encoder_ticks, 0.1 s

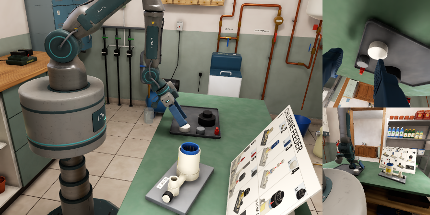R joints -13 45 136 6 -38 -1, 517 100 868, 59 7 -80, -14 99 -1, 67. Torso joints 262. Camera 576 -982 1386, -13 91 -40, 99 16 3
1895,2565,3596,2116,1613,2041,67,262

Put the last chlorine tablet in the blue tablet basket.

1861,2578,3589,2115,1607,2045,70,262
